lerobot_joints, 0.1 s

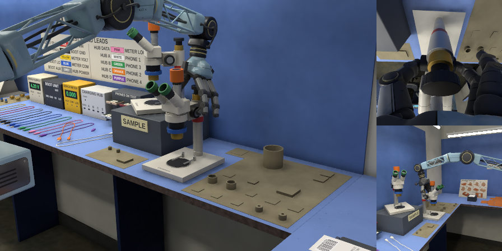R joints -3 68 -4 38 5 91 96, 914 25 209, -29 1 -96, -10 -99 2, 74, tips 0 -53 176, 30 94 176, 0 45 177, -30 94 176. Torso joints 624. Base. Camera -323 -855 599, 78 56 -29, 58 -82 -2
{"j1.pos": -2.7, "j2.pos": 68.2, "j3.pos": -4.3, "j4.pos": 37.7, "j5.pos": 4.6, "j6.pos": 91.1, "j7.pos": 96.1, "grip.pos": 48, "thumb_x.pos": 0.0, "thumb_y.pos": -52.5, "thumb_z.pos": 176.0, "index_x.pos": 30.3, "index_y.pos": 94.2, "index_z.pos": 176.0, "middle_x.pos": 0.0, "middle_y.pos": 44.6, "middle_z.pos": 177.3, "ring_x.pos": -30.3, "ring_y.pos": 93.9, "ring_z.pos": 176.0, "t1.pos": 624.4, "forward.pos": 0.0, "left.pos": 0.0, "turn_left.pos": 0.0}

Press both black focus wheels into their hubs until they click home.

{"j1.pos": -2.8, "j2.pos": 68.1, "j3.pos": -4.2, "j4.pos": 37.8, "j5.pos": 4.1, "j6.pos": 91.1, "j7.pos": 94.8, "grip.pos": 39, "thumb_x.pos": 0.0, "thumb_y.pos": -22.6, "thumb_z.pos": 169.9, "index_x.pos": 30.3, "index_y.pos": 94.3, "index_z.pos": 175.9, "middle_x.pos": 0.0, "middle_y.pos": -0.4, "middle_z.pos": 163.4, "ring_x.pos": -30.3, "ring_y.pos": 94.8, "ring_z.pos": 175.9, "t1.pos": 624.5, "forward.pos": 0.1, "left.pos": 0.0, "turn_left.pos": 0.0}
